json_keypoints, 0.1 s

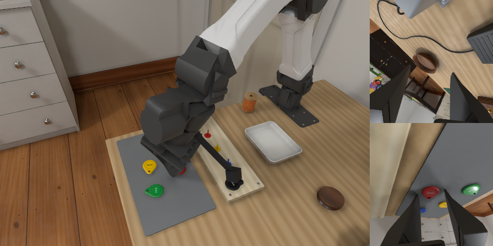R 456 -202 777, 28 -31 -91, 77 64 1, 47. L 307 303 882, 63 -4 -78, -46 79 -42, 75. Camera 581 114 1225, -29 -67 -68, -92 39 1
{"right": {"points": [422.6, -164.4, 885.8, 430.0, -223.6, 776.5, 481.3, -180.5, 777.1]}, "left": {"points": [230.9, 307.8, 975.2, 284.9, 340.0, 862.4, 328.3, 265.2, 901.8]}}

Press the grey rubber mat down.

{"right": {"points": [422.0, -164.8, 885.7, 430.2, -223.4, 776.5, 479.2, -182.1, 776.8]}}
